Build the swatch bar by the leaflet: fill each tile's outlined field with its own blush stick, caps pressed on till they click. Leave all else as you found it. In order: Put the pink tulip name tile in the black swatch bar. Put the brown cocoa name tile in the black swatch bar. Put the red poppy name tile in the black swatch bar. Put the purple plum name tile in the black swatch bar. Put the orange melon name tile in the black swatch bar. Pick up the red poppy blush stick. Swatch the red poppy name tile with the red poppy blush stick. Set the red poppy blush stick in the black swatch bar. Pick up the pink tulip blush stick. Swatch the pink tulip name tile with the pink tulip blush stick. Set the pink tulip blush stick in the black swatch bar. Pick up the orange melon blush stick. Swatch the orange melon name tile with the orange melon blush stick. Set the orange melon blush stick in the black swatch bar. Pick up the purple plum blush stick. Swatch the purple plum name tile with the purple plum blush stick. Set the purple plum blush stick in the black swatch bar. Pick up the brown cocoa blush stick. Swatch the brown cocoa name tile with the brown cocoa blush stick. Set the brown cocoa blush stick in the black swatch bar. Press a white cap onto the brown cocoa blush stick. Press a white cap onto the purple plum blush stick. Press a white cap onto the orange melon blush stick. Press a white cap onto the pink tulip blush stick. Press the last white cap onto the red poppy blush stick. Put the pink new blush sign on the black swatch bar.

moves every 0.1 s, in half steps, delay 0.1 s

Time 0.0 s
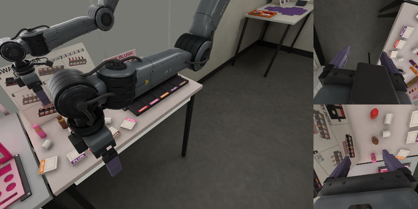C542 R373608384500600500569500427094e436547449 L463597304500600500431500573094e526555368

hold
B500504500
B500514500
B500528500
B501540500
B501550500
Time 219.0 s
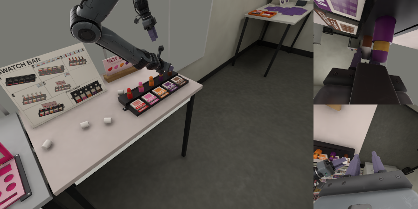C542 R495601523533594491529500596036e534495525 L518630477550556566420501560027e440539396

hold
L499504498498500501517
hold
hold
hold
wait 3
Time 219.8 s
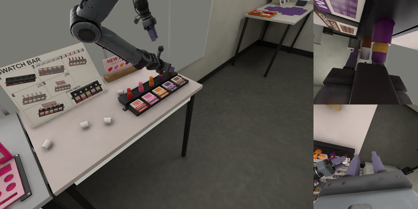C542 R495601523533594491529500596036e534495525 L517630477549557566420501560044e440539396

hold
L492484488
L482468476500500500504
L464456462496504505500
L449448454491508508500
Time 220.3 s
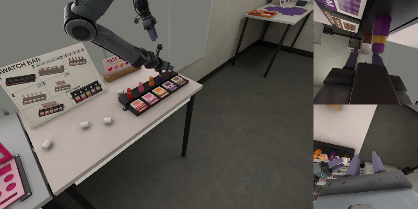C542 R495601523533594490529500596036e534495525 L512622470549560563421500561044e434533391

L430450450480518517500e444414465
L416458447469530529500e447400484
L406468449466536536500e455396512
L398480449465538541500e469414522
L394494446465538546500e481436526
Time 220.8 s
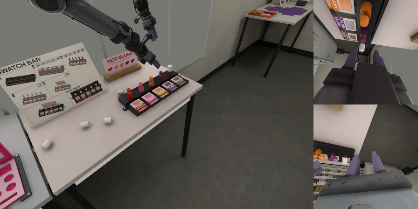C542 R495601523533594491529500596036e534495525 L490614458541585534440498580048e422509389

L393504447468538547500
L389518450472538549500
L389530452476538551500e505486544
L394548456478536552500e510514538
L402564458482532547500e516526544
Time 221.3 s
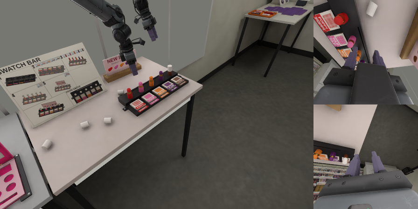C542 R495601523533594491529500596036e534495525 L460620444503600503472498596048e421502398

L417572467487526539500
L433570477492520531500
L457560485496514519500
L479544492
L490524499
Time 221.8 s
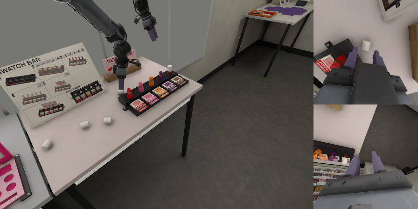C542 R495601523533594491529500596036e534495525 L444637439480598498488500599048e425510405

hold
hold
hold
L497520499498502501500
L494538499498504501500
L494544499500504500500
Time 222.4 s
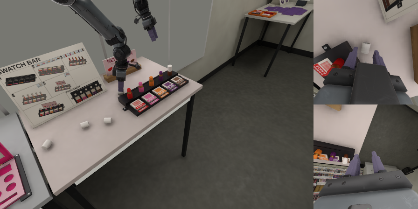C542 R495601523533594491529500596036e534495525 L443641439479598497490500599048e427513406

L492538498501504502500
L494522499
L500506500
hold
L500500500500500500460
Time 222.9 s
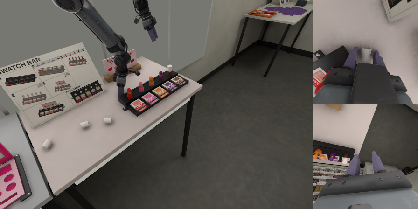C542 R495601523533594491529500596036e534495525 L442647439479598498492500600048e429517407

L500500500500500500460
L500500500499500498460
hold
L500500500500500500464
hold
hold
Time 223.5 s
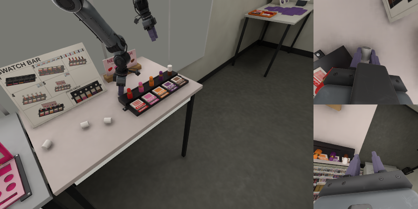C542 R495601523533594491529500596036e534495525 L442647439479598498492500600027e429517407

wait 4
L501478502
L507454503501496497500
L520430506504486488500
L541412512508476476500
L557404518510466467500
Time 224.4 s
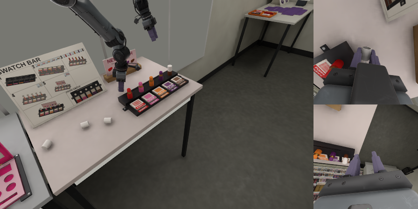C542 R495601523533594490529500596036e534495525 L446635440486599499484499599027e423507401

L567406523513458461500
L577416527518454458500
L579430530522452457500
L581452534528450458500
L580470536534450460500
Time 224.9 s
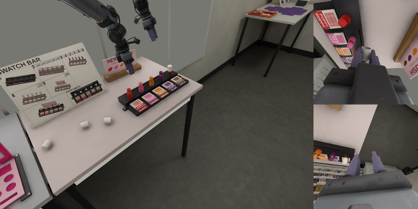C542 R495601523533594490529500596036e534495525 L466612447520596517445496583027e419502381

L576484537537452465500e513534428
L573492536539452468500
L571500537540450470500
L568506535542450473500
L565512535545450478500
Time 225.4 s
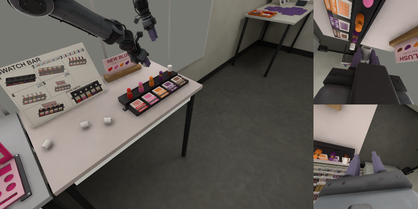C542 R495601523533594490529500596036e534495525 L487609457530574560412497548027e426517366

L559520533547448484500
L556528528546450487500
L550536523542456492500
L531540511527472497500
L514538503512486500500
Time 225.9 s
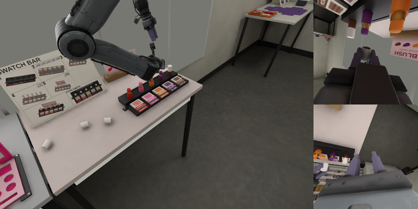C542 R495601523533594491529500596036e534495525 L502617464506540591400500507027e448548367

L502526499
hold
hold
hold
L501500502
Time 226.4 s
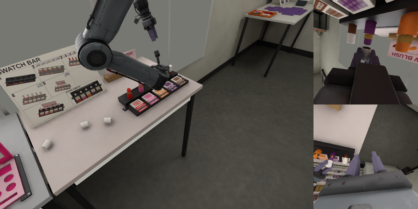C542 R495601523533594491529500596036e534495525 L503621465502538593400500503027e451550368

L501504502501500497500
L499514503e502504511
L501520502
L499520503
L499518503
L501512502
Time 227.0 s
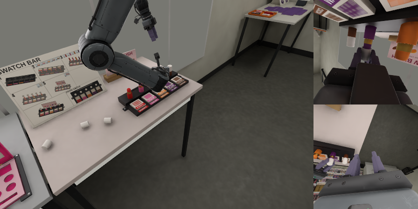C542 R495601523533594491529500596036e534495525 L503625465503537593400501503027e453552370

L501510502
L500506496
L499502491501500502500
L500502493510500501500
L501502497519500500500
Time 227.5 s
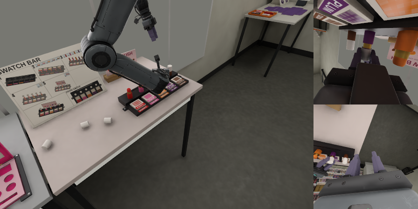C542 R495601523533594490529500596036e534495525 L503627464503536593400500503027e455553370

L502502499523500499500
L500504500521500499500
L500504500512500500500
hold
hold
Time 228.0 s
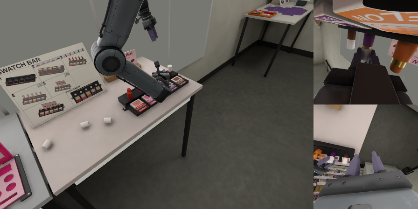C542 R495601523533594491529500596036e534495525 L503628464503521598400501503027e460557370

hold
L500502500
L500506500500500500510
L500504500500500500505
hold
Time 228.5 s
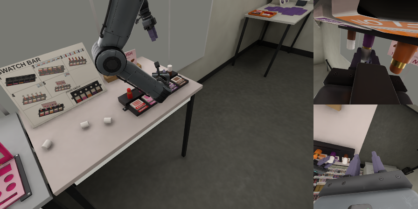C542 R495601523533594491529500596036e534495525 L503628464503521598400500503027e461557370

hold
hold
hold
L500500500500500500468
hold
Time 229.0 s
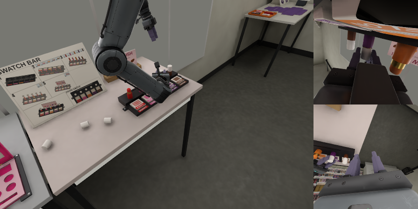C542 R495601523533594491529500596036e534495525 L503628464503521598400500503027e461557370

hold
hold
L500502500
L500508500
L501514502497500499500
L500516500
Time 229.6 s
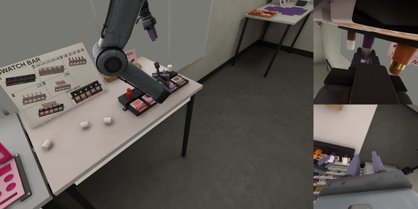C542 R495601523533594490529500596036e534495525 L503629464503520598400501503027e462557370

L502512499
L502506499498500501500
L502500499
L502494499
L500488500500500500500
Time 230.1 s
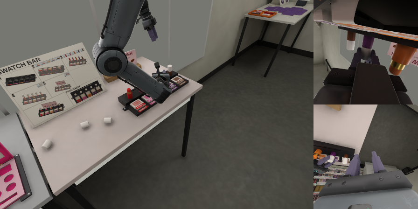C542 R495601523533594491529500596036e534495525 L503628464503521598400500503027e461557370

L500490500
hold
hold
L500506500
L500514500
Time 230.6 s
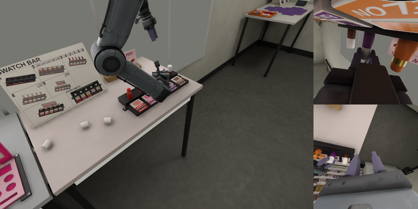C542 R495601523533594491529500596036e534495525 L503627464503521598400500503027e461557370

hold
hold
hold
L500502500500500500517
hold
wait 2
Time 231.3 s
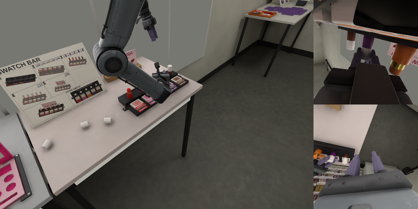C542 R495601523533594491529500596036e534495525 L503629464503521598400501503028e462557370

hold
hold
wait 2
L500488481
L500476460
L498456442
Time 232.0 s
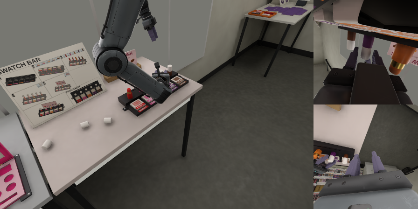C542 R495601523533594491529500596036e534495525 L503627462503521598400501503044e460556367

L493438440497498499504e459462458
L464442444485484495500e455454453
L432456446473468491500e463452445
L414480439465456489500e472454445
L404502431458450486500e480458451
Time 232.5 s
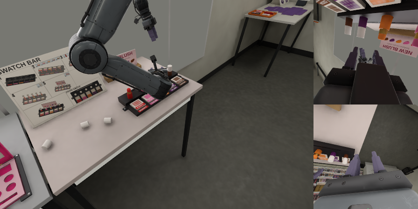C542 R495601523533594490529500596036e534495525 L492614445487536593401504485048e449543353

L402512425458450482500e478454457
L399512424458450479500
L400510422461448475500
L407508424465450470500
L424506437473458472500
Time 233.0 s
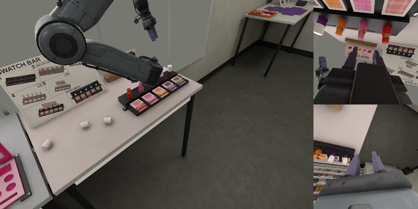C542 R495601523533594490529500596036e534495525 L465617424462573557421507439048e440526341

L437504450479466475500e467418478
L448506455482470476500e474422481
L448504455483472477500e483428477
L452504455485472476500
L452504455485472476500
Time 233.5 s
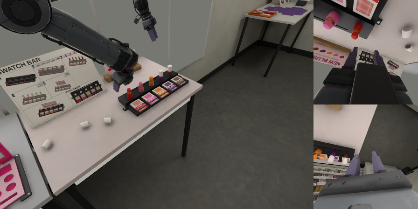C542 R495601523533594490529500596036e534495525 L446618410468590528449508414048e434506335

L448504452484470472500
L433506440484460463500
L421506429482452457500
L417506425486450452500
L419506429492448450500
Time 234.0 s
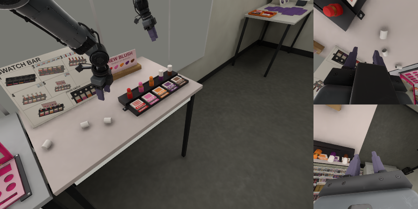C542 R495601523533594491529500596036e534495525 L429619395490599508484506402048e433498334

L419506433499448451500
L422506441503452453500
L432506449505456459500
L441508457506462465500
L454524465503470472500
